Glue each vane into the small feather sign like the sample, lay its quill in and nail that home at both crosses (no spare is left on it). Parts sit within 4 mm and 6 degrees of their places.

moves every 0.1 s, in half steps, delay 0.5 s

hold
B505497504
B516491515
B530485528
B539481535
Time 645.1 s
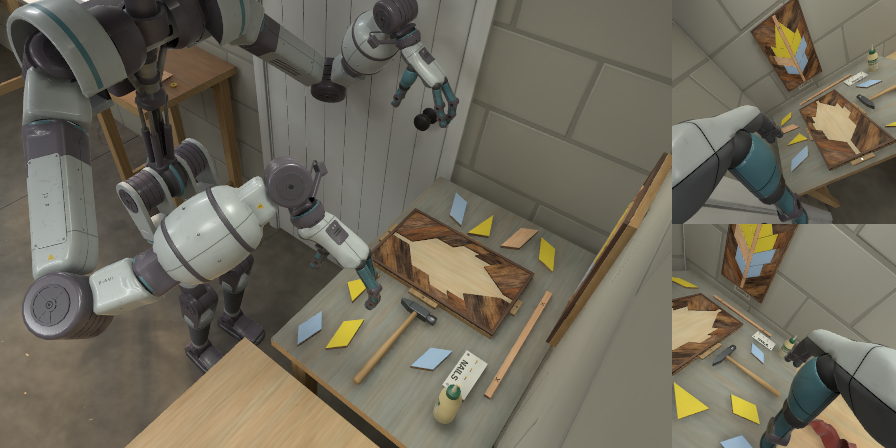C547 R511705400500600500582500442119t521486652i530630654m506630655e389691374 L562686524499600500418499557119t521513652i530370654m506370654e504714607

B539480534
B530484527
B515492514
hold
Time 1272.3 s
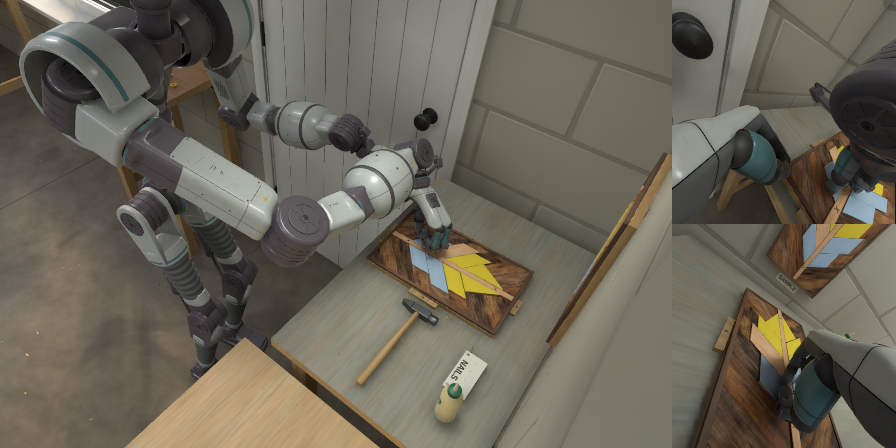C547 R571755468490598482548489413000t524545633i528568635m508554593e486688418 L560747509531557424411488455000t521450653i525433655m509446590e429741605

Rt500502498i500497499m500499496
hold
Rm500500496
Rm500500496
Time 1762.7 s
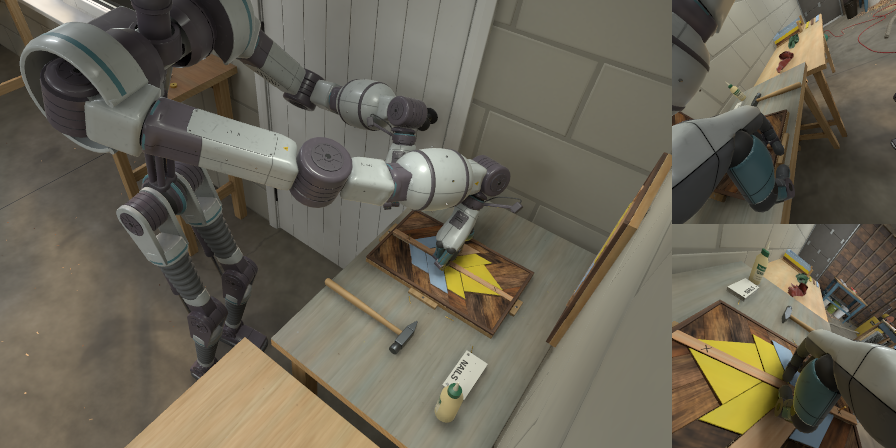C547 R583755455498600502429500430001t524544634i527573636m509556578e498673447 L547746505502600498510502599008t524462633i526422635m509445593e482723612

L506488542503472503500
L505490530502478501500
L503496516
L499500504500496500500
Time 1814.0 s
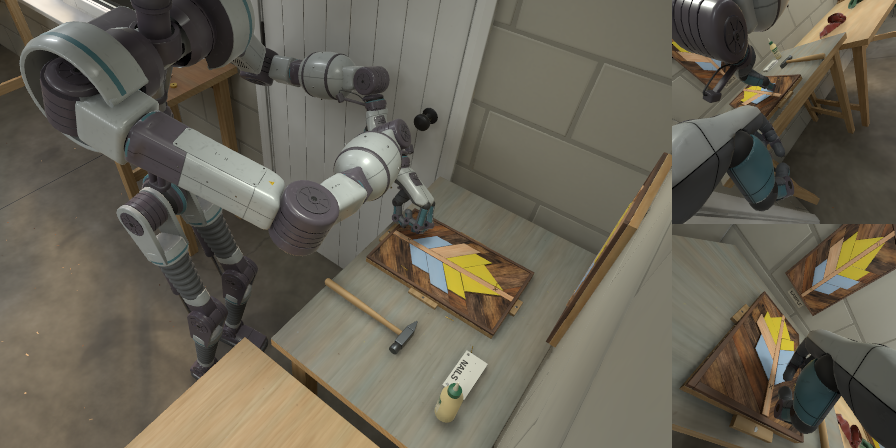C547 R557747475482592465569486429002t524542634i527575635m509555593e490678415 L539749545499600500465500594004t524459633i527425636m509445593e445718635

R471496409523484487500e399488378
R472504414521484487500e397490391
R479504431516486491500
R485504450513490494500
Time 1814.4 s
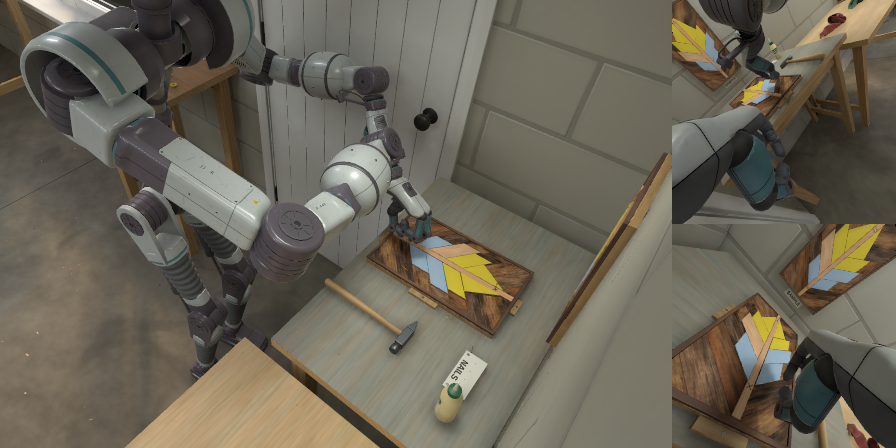C547 R553744459493597476575489434002t524542634i527575635m509555593e477674388 L539749545499600500465500594004t524459633i527425636m509445593e445718635

R493502475507496496500
R498502492
hold
hold
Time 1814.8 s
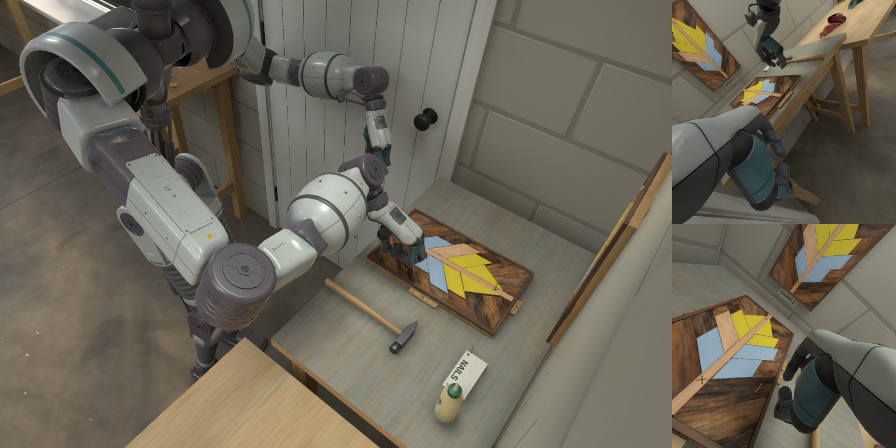C547 R548743441504599491581492442002t524542634i527575635m509555593e457672366 L539749545499600500465500594004t524459633i527425636m509445593e445718635

R502502501502490499500t500502499i500499500
R506502505504480501500t500505499i500495500
R508502506504472501500e485484484
R509502508504468499500t500504500i501495500e482480480
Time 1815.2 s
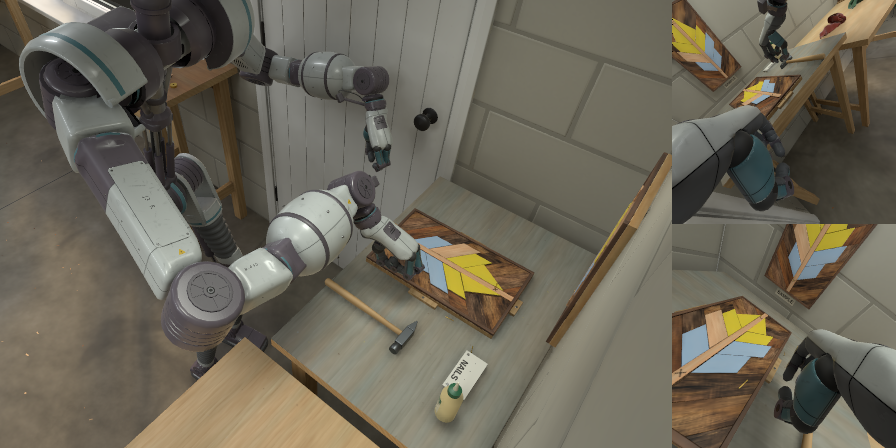C547 R547743436506600495583492444002t524542634i527575635m509555593e452672362 L539749545499600500465500594004t524459633i527425636m509445593e445718635

R509502508506466498500t500503500i501495500e480482481
R509504510508466500500t500503500i501495500
R511504509508466500500t500503500i500497500
R512504511506464500500t500500499i500499500
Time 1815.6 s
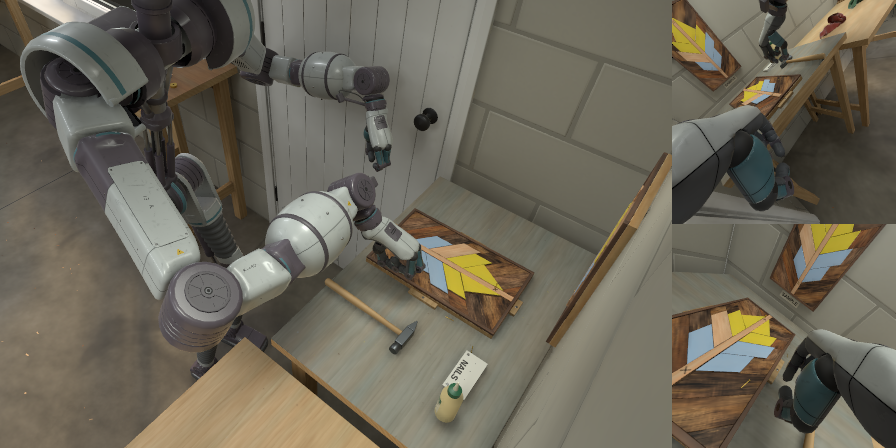C547 R547744437506600497588493453000t524545633i527572635m509555593e450671360 L539749545499600500465500594004t524459633i527425636m509445593e445718635

R512504511506464498500t500502499i500498499m500500498
R513506509508464498500m500499496e495478489
R511508509508464500500t500503499i500497498
R511508509506466500500t500502499i500498499m500500496
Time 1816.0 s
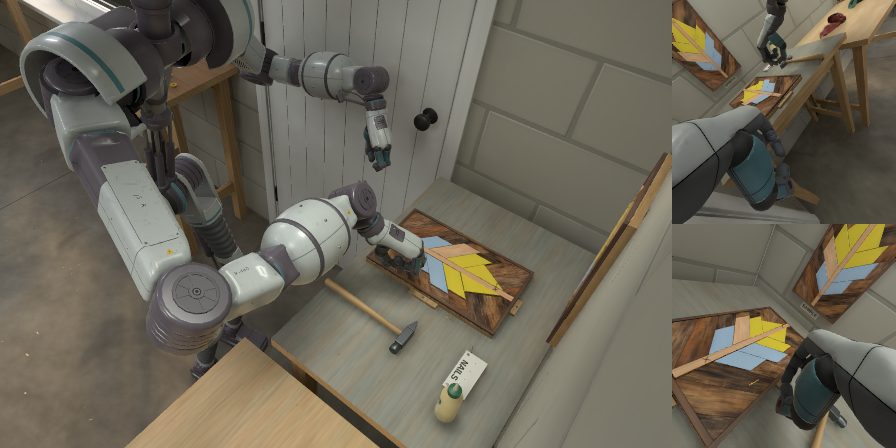C547 R549744439506600502597494475000t524548633i528566636m509555593e447667356 L539750545499600500465500594004t524459633i527425636m509445593e445718635

R514508511506466500500m500500497
R514510511506464500500m500500497
R514508511506464500500m500500498
R511508509508466500500e528452508
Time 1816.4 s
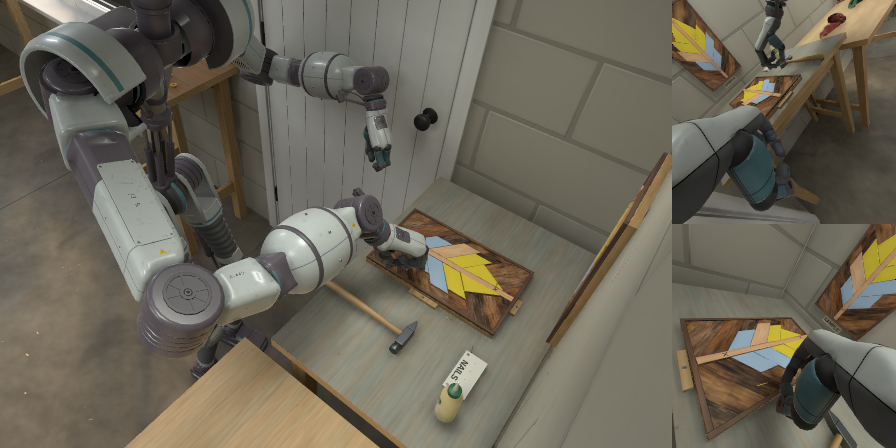C547 R552746442505600508600494502000t524549633i528566635m509554590e446663355 L539750545499600500465500594004t524459633i527425636m509445593e445718635

R509508510508466500500
R511506507506468500500
R510508505504474501500
R507504504504482499500e520484513
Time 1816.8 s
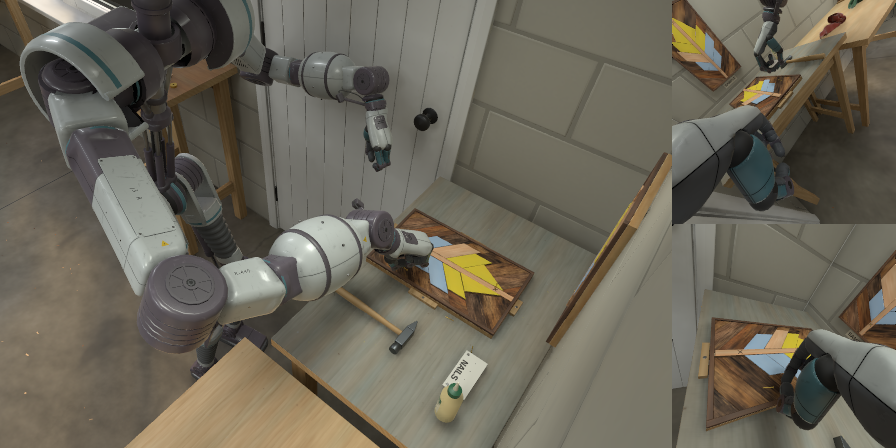C547 R554748445502599512596494527000t524549633i528566635m509554586e450657355 L539749545499600500465500594004t524459633i527425636m509445593e445718635

R502502501502490499500t500501499
Ri500499499
hold
hold
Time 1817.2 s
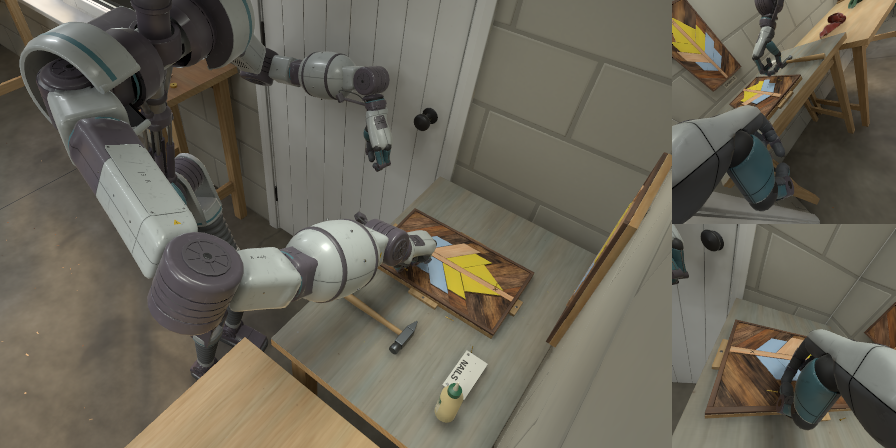C547 R556749447499599517587493549000t524549633i528566635m509554586e457648359 L539749545499600500465500594004t524459633i527425636m509445593e445718635

R502508501
R501516502t500499500i500501500m500500501
R500520500t500495500i499506500m500499504
R499516498t500494500i499508500m500498505
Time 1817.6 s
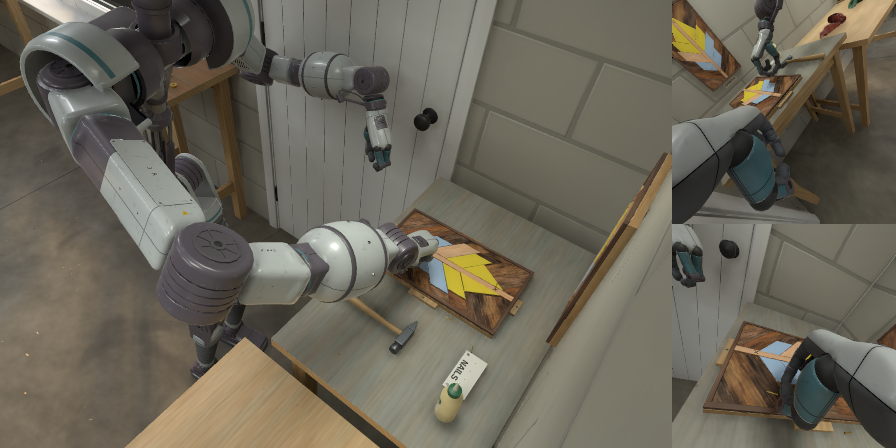C547 R557750447498598518583492555000t524549633i528566635m509554586e458647359 L539749545499600500465500594004t524459633i527425636m509445593e445718635

R500516500m500499504
R498518501t500497501m500501503e506506505
R500512500
hold
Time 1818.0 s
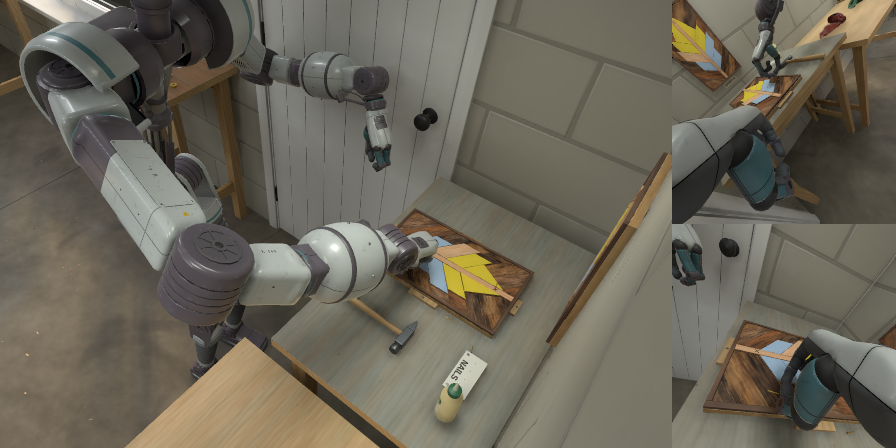C547 R557752447498598518583492555000t524548633i528567635m509554586e458649360 L539750545499600500465500594004t524459633i527425636m509445593e445718635

hold
hold
R500504500
R500508500
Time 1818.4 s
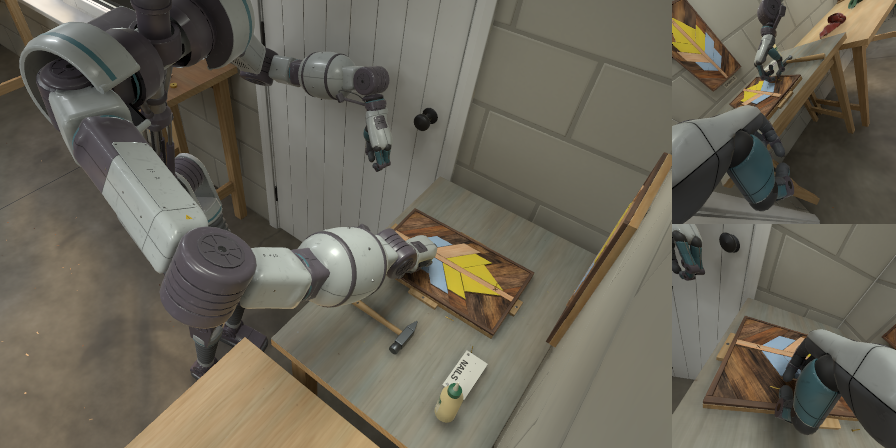C547 R557756447498598518583492555001t524542633i527574635m509553592e459650360 L539749545499600500465500594004t524459633i527425636m509445593e445718635

R500508500
R500506500
R500506500
R500508500
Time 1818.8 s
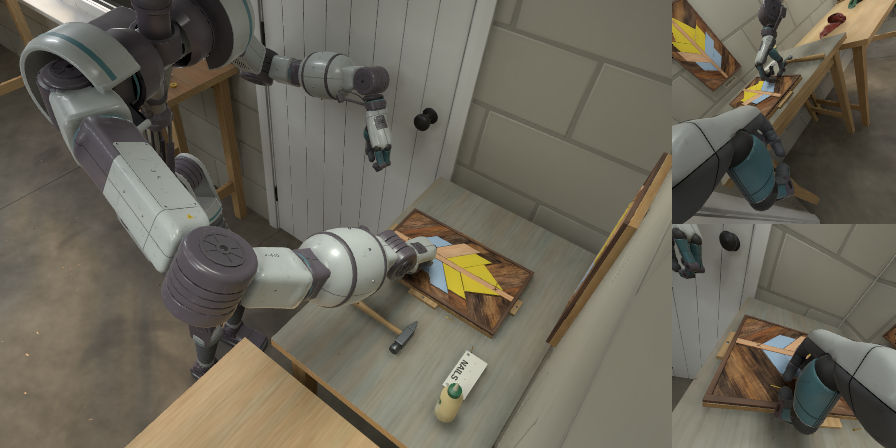C547 R557756447498598518583492555002t524542634i527574635m509554592e459650361 L539749545499600500465500594004t524459633i527425636m509445593e445718635

hold
hold
hold
Rt500502500i500499500
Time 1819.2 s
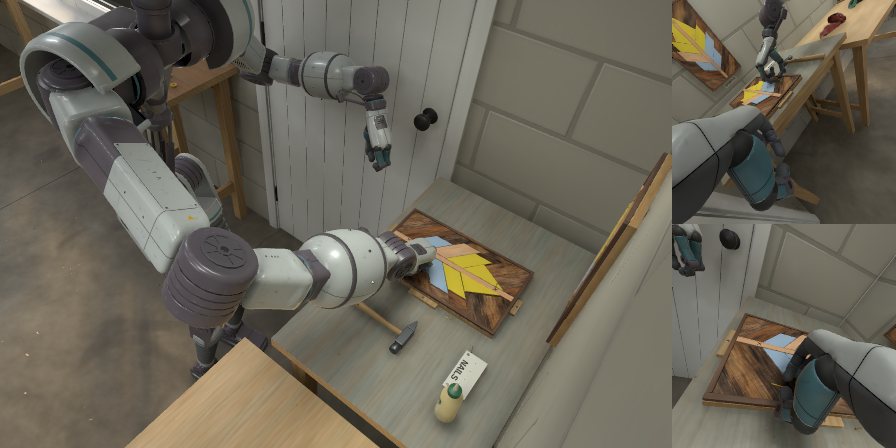C547 R557757447498598518583492555001t524542633i527574635m509554592e459651361 L539749545499600500465500594004t524459633i527425636m509445593e445718635

Rt500505500i500495500
Rt500505501
R500506500i501495500
Rt500502501i501495500
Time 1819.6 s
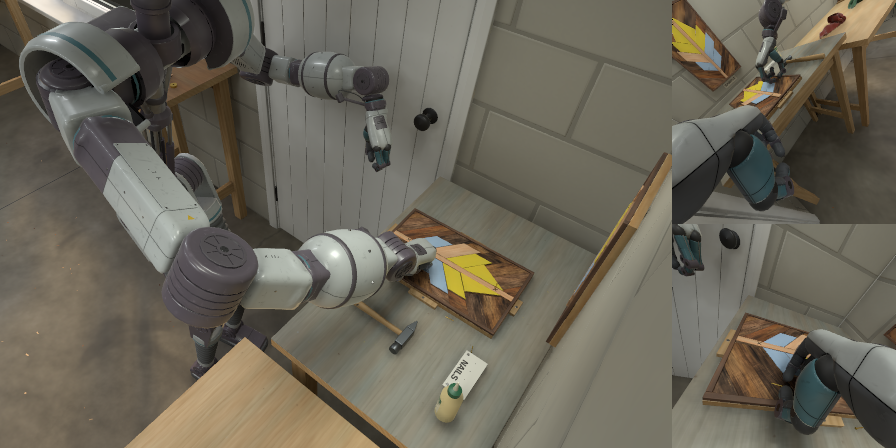C547 R557757447498598518583492555001t524543633i527574635m509554592e459651361 L538750545499600500465500594004t524459633i527425636m509445593e445718635

Rt499502500
Rt499503500
Rt500499500
Rt500501499i500497498m500500498
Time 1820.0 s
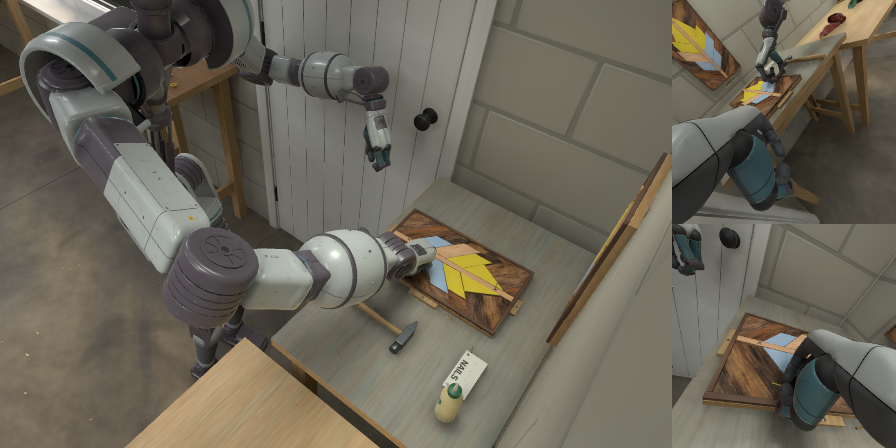C547 R557757447498598518583492555000t525548633i527569635m509554592e459652361 L539749545499600500465500594004t524459633i527425636m509445593e445718635

Rt500502499i500496498m500499496
hold
Rm500500496
Rm500500496
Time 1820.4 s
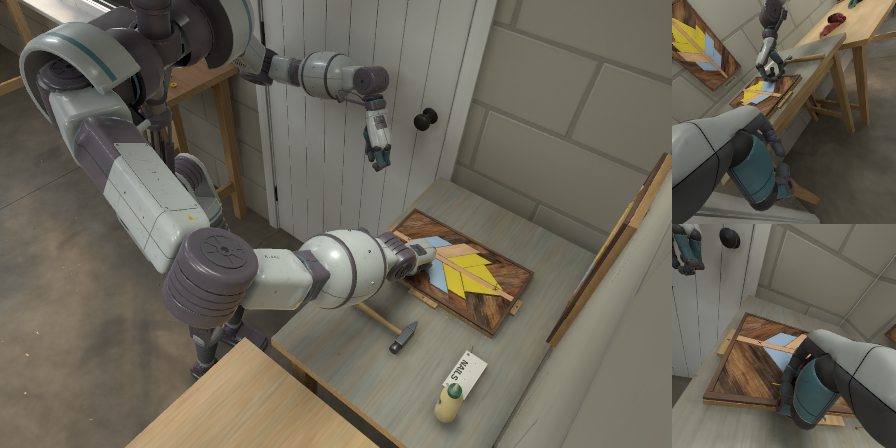C547 R557757447498598518583492555000t524549633i528566636m509554592e459652361 L538749545499600500465500594004t524459633i527425636m509445593e445718635

Rm500500496
R500504500m500500496
R500502500
Rm500501498
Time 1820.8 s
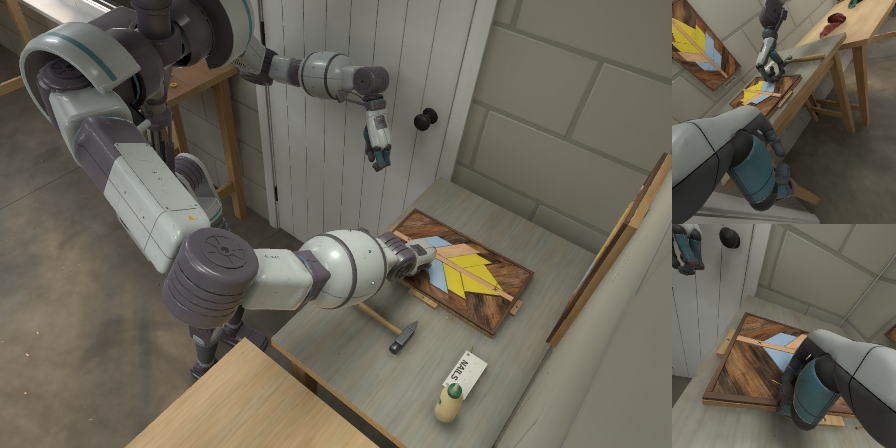C547 R557757447498598518583492555000t525549632i528565635m509553588e459652361 L539749545499600500465500594004t524459633i527425636m509445593e445718635

R500500500m500501498
Rm500501498
Rm500501499
Rt500501500i500498499m500500501
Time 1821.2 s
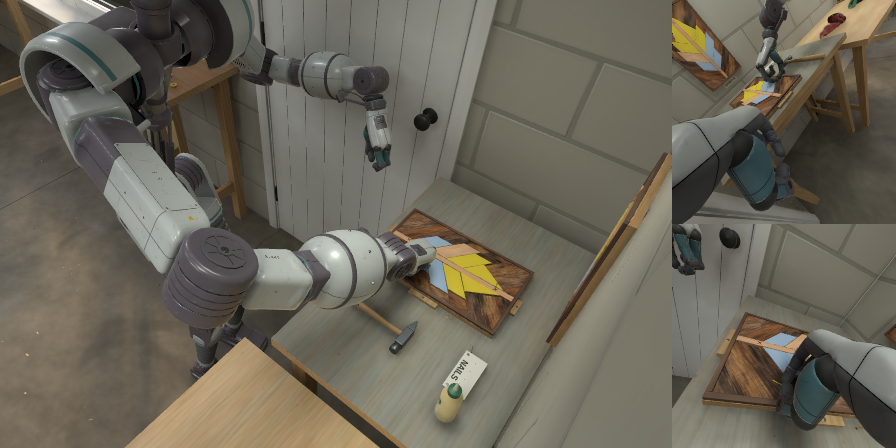C547 R557757447498598518583492555000t525549632i528565635m509554583e459652361 L539749545499600500465500594004t524459633i527425636m509445593e445718635

R500500500m500500503
R500498500
Rm500500502
Rm500500502
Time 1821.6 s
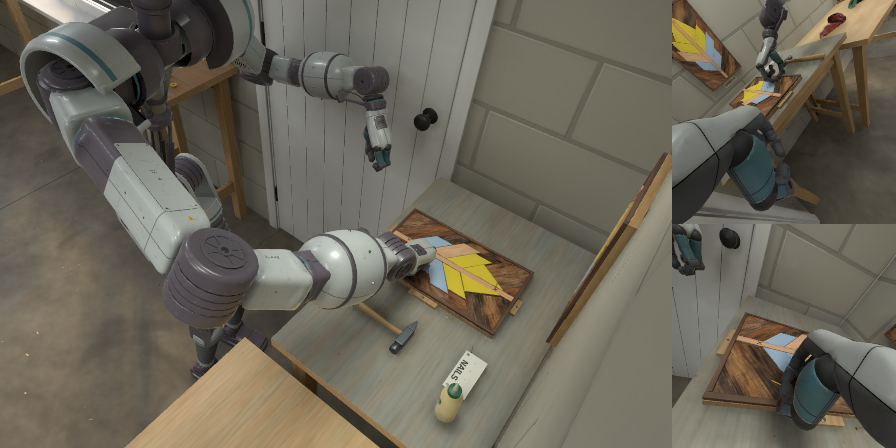C547 R557757447498598518583492555000t524549633i528565635m509555581e459652361 L539749545499600500465500594004t524459633i527425636m509445593e445718635

R500500500
R500498500t500502499
R500496500m500500499
R500494500
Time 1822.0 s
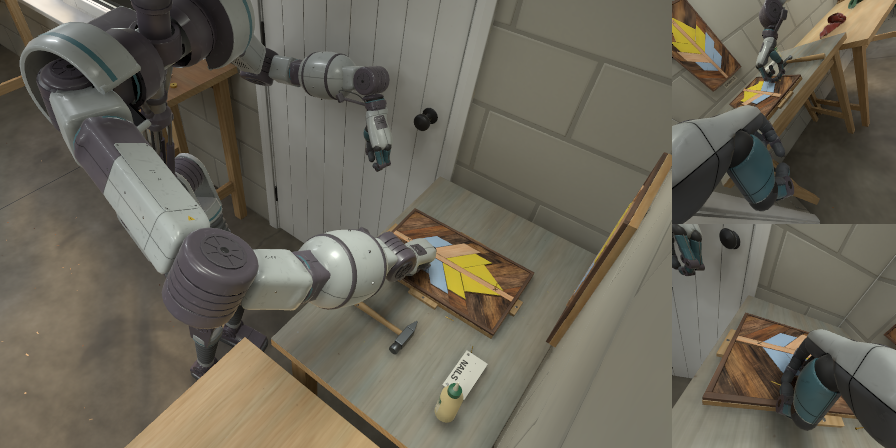C547 R557757447498598518583492555000t524548633i528565635m509555584e459651361 L539749545499600500465500594004t524459633i527425636m509445593e445718635

R500494500t500503499i500497499m500500498
R500494500t500501499i500498499
R498494501t500501500m499500500
R498494501m500500501
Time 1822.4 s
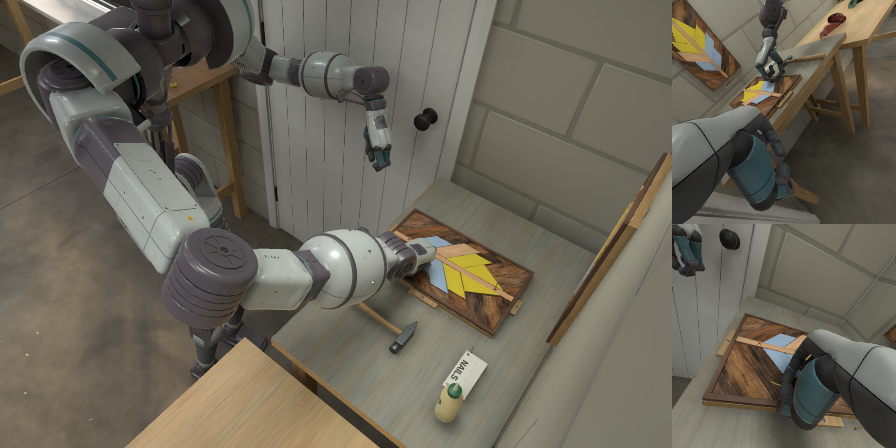C547 R557756447498598518583492555000t524549633i528565635m509555585e458651361 L539749545499600500465500594004t524459633i527425636m509445593e445718635

R500494500m500500502
R500494500
R500494500
hold
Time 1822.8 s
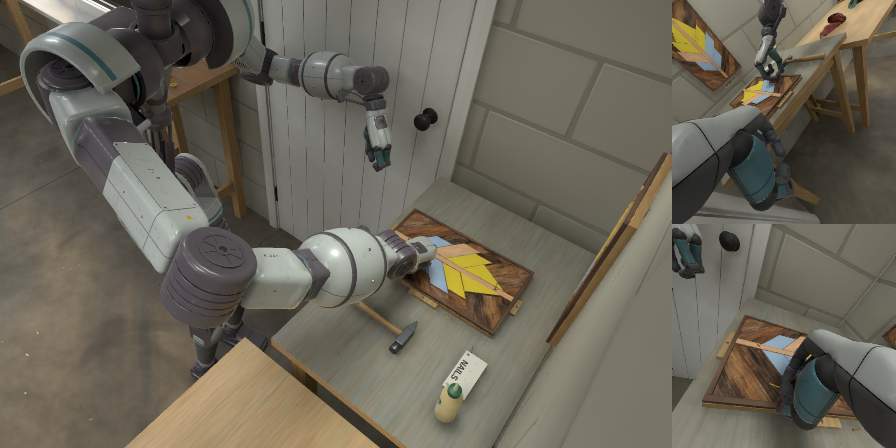C547 R557755447498598518583492555000t524548633i528565635m509555583e458650360 L539749545499600500465500594004t524459633i527425636m509445593e445718635

hold
hold
R499500502493502496500i500499499m500500501
R497500503487504491500t500498500i500503500m500500503
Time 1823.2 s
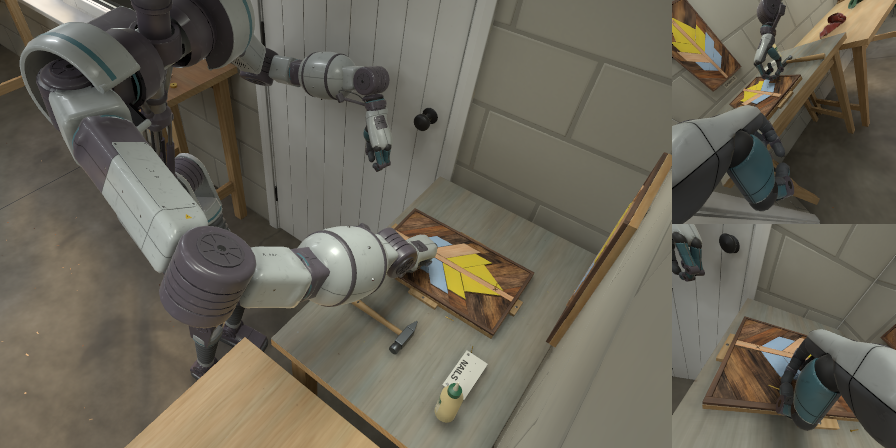C547 R557753447498598518583492555000t524548633i528565635m509555585e458650360 L539749545499600500465500594004t524459633i527425636m509445593e445718635

R496498507482504489500t500495500i499508500m500500506
R496502507480506487500t500494500i499508500m500500506e476552490
R499500504476508484500m500500505
R498500501474508483500
R499498504479506485500
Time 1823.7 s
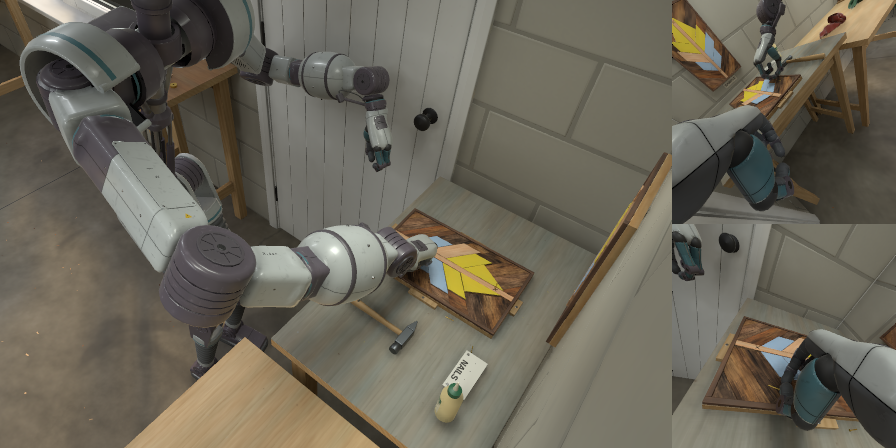C547 R557753447500599515584492554000t524548633i528566635m509555586e459647360 L539749545499600500465500594004t524459633i527425636m509445593e445718635

R499500504484506488500
R501504502489504493500
R501510502
R500512500
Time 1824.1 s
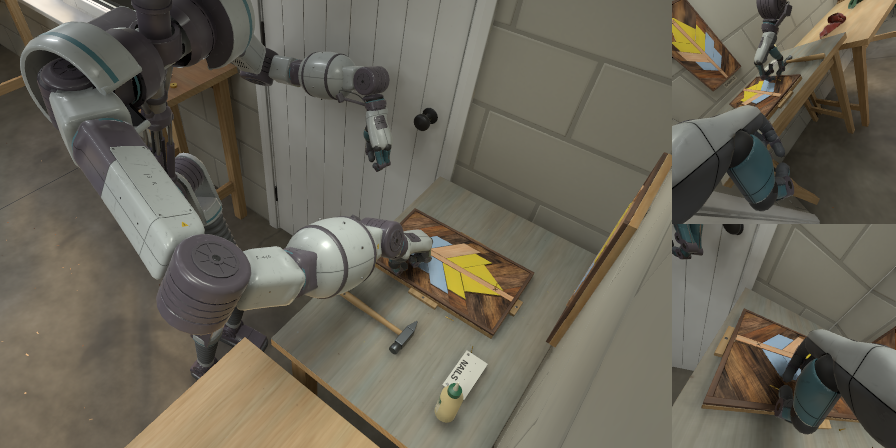C547 R557753448511599499585491551001t524543633i527574635m509554593e455658359 L539749545499600500465500594004t524459633i527425636m509445593e445718635

R500512500
R500506500
hold
hold
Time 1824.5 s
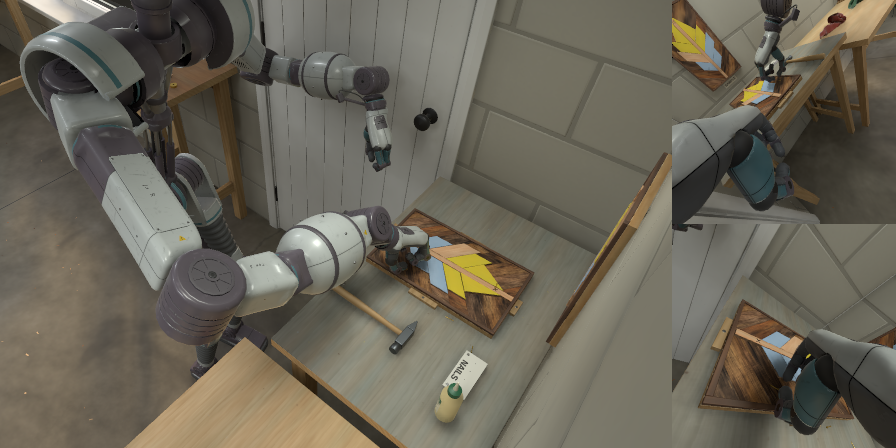C547 R557754448517598489587490549001t524542633i527574635m509555593e454663360 L539749545499600500465500594004t524459633i527425636m509445593e445718635

R498504501
R498506501
R500508500
R500506500
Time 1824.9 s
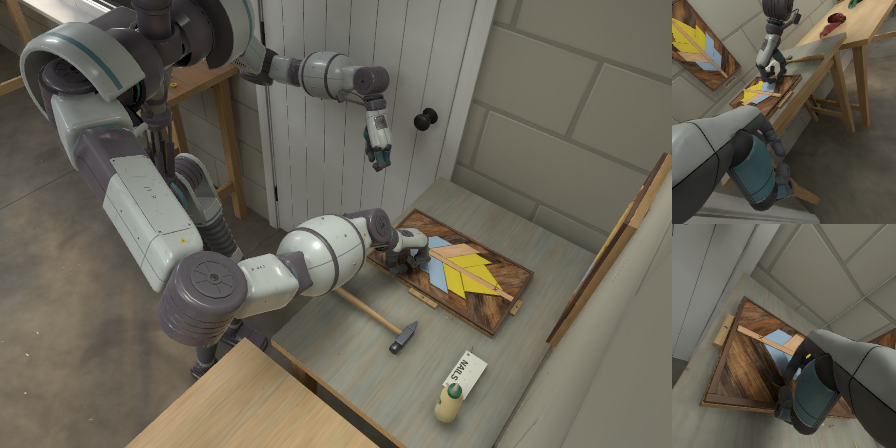C547 R557755448517598488587490549001t524542633i527574635m509555593e454664360 L539749545499600500465500594004t524459633i527425636m509445593e445718635

R500506500
R500506500
hold
hold
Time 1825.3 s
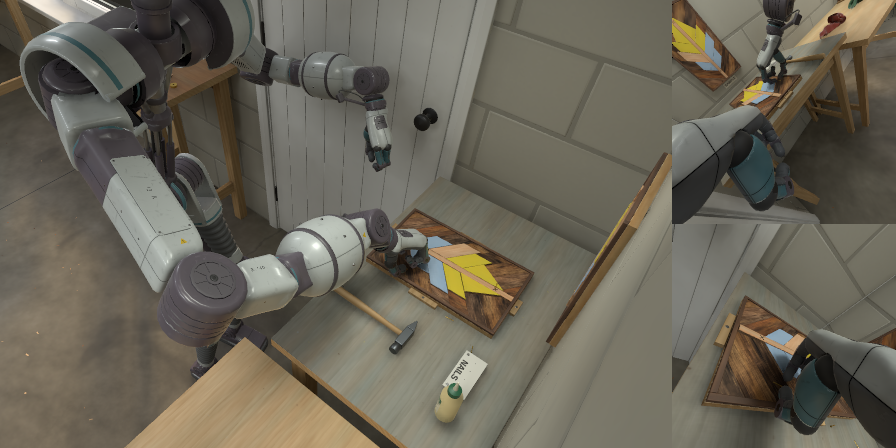C547 R557756448517598488587490549001t524542633i527574635m509555593e453665360 L539749545499600500465500594004t524459633i527425636m509445593e445718635

R500506500i500501501
Rt500503501i500499501
Rt500506501i500496501
R498508501t500505500
